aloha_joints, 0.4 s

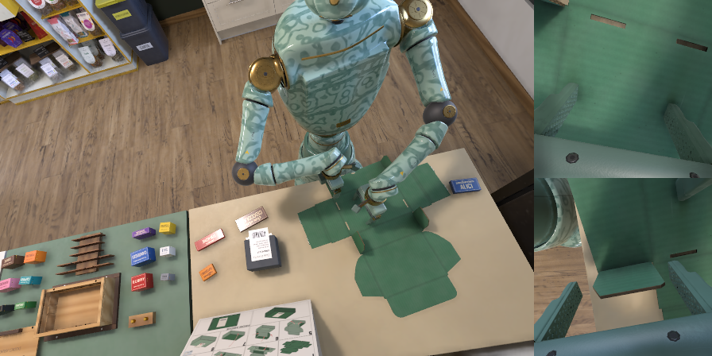R joints 57 39 -82 121 94 -111 25, 331 -135 53, 0 0 -100, 100 2 0, 95. L joints 67 3 -87 68 92 -83 1, 462 -58 16, 1 -20 -98, -100 -3 0, 95. Torso joints 395. Base. Camera 687 -324 1061, -43 -3 -90, 31 93 -19
[1.161, 0.057, -1.527, 1.191, 1.605, -1.450, 0.021, 0.86, 1.002, 0.676, -1.433, 2.119, 1.634, -1.945, 0.442, 0.87, 0.395, 0.000, 0.000, 0.000]

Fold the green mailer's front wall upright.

[1.140, 0.048, -1.529, 1.158, 1.591, -1.425, -0.009, 0.87, 1.014, 0.660, -1.412, 2.046, 1.646, -1.928, 0.375, 0.87, 0.394, 0.000, 0.000, 0.000]
